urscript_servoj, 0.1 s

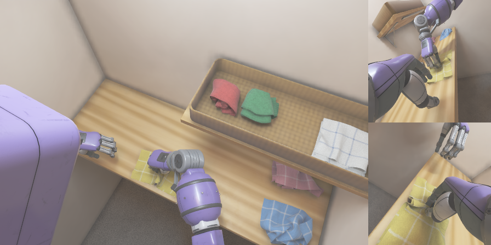R joints 44 12 -44 78 59 -68 -56, 421 49 814, 1 4 -100, 2 100 4, 0, tips 15 45 121, 21 59 124, 4 60 124, -12 57 122. L joints 7 40 4 106 86 -69 -63, 369 234 888, 12 -24 -96, -43 86 -27, 47, tips 15 -16 124, 21 -78 125, 4 -78 125, -13 -78 122. Torso joints 506. Base. Camera 183 -213 1748, 42 26 -87, 44 -90 -5
servoj([0.7706, 0.2014, -0.7759, 1.3640, 1.0323, -1.1846, -0.9715]) # right
rq_move(255) # right
set_thumb([0.015, 0.045, 0.121]) # right
set_index([0.021, 0.059, 0.124]) # right
set_middle([0.004, 0.060, 0.124]) # right
set_ring([-0.012, 0.057, 0.122]) # right
servoj([0.1164, 0.6910, 0.0748, 1.8424, 1.4975, -1.1959, -1.1076]) # left
rq_move(131) # left
set_thumb([0.015, -0.016, 0.124]) # left
set_index([0.021, -0.078, 0.125]) # left
set_middle([0.004, -0.078, 0.125]) # left
set_ring([-0.013, -0.078, 0.122]) # left
set_torso([0.506])
set_base([0.000, 0.000, 0.0000])

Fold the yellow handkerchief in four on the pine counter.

servoj([0.7742, 0.2008, -0.7796, 1.3683, 1.0243, -1.1913, -0.9605]) # right
set_thumb([0.017, 0.051, 0.119]) # right
set_index([0.020, 0.051, 0.122]) # right
set_middle([0.004, 0.059, 0.123]) # right
set_ring([-0.012, 0.056, 0.122]) # right
rq_move(132) # left
set_middle([0.004, -0.077, 0.125]) # left
set_ring([-0.013, -0.077, 0.122]) # left
set_base([0.000, 0.000, -0.0001])
